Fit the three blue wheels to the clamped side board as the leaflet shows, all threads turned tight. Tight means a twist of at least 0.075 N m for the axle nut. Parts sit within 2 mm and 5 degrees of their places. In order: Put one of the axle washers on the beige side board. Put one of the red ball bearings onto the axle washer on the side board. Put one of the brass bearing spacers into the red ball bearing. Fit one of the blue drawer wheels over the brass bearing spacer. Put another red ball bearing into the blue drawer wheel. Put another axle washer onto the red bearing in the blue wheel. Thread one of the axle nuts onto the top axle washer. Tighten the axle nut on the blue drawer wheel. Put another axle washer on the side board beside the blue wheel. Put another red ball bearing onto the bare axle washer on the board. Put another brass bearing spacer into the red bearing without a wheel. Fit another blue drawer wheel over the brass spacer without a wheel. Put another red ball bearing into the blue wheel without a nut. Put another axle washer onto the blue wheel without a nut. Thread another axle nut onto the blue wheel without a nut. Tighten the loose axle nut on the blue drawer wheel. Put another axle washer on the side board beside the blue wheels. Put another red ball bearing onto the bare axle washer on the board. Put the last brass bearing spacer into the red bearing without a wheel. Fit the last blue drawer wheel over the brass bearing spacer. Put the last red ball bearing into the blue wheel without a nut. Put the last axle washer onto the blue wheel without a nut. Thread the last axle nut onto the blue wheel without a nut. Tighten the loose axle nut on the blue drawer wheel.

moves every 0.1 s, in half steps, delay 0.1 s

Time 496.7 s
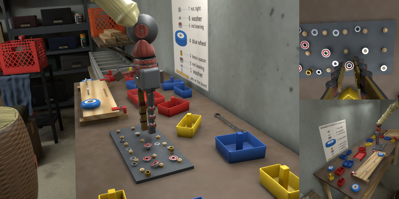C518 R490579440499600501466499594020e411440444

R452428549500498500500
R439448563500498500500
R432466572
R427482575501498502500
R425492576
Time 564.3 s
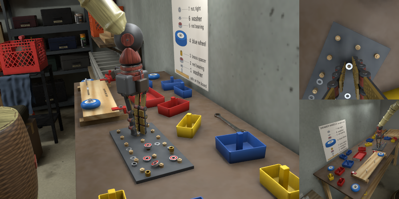C518 R479587448499600501568500573015e409440447

hold
R498496501500500500496
hold
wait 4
R497474499
R497450499
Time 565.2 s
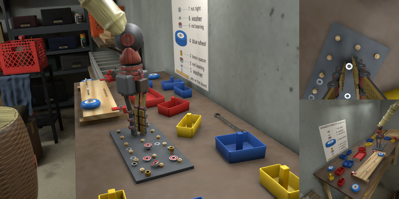C518 R479587448499600501568501573015e409440447

R495426503499496498500
R490412510498490501500
R483406528498488501500
R474410544501488502500
R460428563501488502500
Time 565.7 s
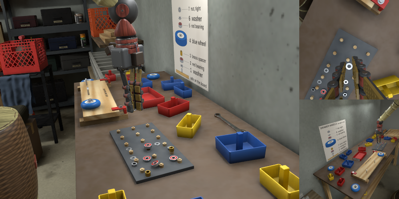C518 R477566452500600500563500578015e397431448

R451446577501486502500
R445470587501486502500
R445484590501488502500
R443494591501488502500
R443496591503486501500
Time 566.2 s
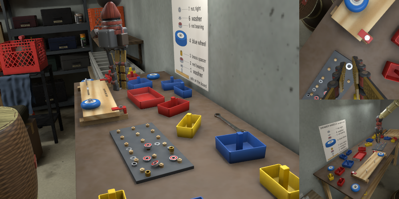C518 R464556473499600499553501584015e383425454

R443498591503486501500
R443498591503488501500
R443500591501488502500
R445500590501488502500
R445500590503486501500
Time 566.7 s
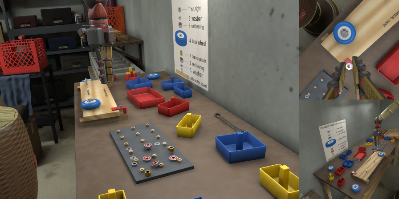C518 R450556498499600498543502590015e376423460

R443498591503486501500
R442498589503488501500
R445498587503488501500
R451498577503488501500
R459498566501490502500
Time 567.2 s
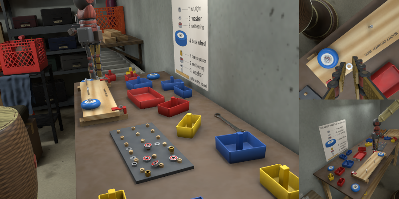C518 R436556522500600498532501595015e372423467

R470500549501494502500
R481500531503496501500
R489498513
hold
hold
